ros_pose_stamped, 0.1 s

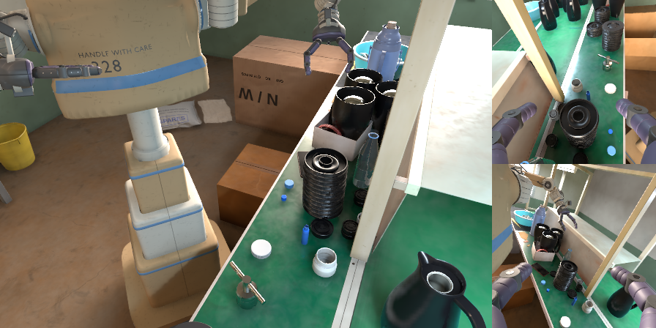R 315 -91 582, -8 98 -16, 94 13 32, 90, tips 0 -56 146, 0 51 147. L 257 508 448, 72 -37 -58, -53 -84 -12, 90, tips 0 56 146, 0 -51 147. Camera 1020 -46 861, -72 28 -63, 38 93 -2
right_pose: {position: {x: 0.3148, y: -0.0906, z: 0.5823}, orientation: {x: -0.417, y: -0.638, z: -0.511, w: 0.396}}
right_gripper: {position: 0.0904}
right_thumb: {thumb_x: 0.0000, thumb_y: -0.0562, thumb_z: 0.1463}
right_index: {index_x: 0.0000, index_y: 0.0507, index_z: 0.1469}
left_pose: {position: {x: 0.2574, y: 0.5082, z: 0.4484}, orientation: {x: 0.845, y: -0.275, z: 0.452, w: 0.074}}
left_gripper: {position: 0.0905}
left_thumb: {thumb_x: 0.0000, thumb_y: 0.0562, thumb_z: 0.1465}
left_index: {index_x: 0.0000, index_y: -0.0508, index_z: 0.1469}

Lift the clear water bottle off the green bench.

right_pose: {position: {x: 0.3233, y: -0.0719, z: 0.5459}, orientation: {x: -0.446, y: -0.613, z: -0.521, w: 0.392}}
right_gripper: {position: 0.0736}
right_thumb: {thumb_x: 0.0000, thumb_y: -0.0486, thumb_z: 0.1463}
right_index: {index_x: 0.0000, index_y: 0.0396, index_z: 0.1469}
left_pose: {position: {x: 0.2694, y: 0.5360, z: 0.4126}, orientation: {x: 0.868, y: -0.205, z: 0.450, w: 0.049}}
left_gripper: {position: 0.0737}
left_thumb: {thumb_x: 0.0000, thumb_y: 0.0487, thumb_z: 0.1465}
left_index: {index_x: 0.0000, index_y: -0.0397, index_z: 0.1469}
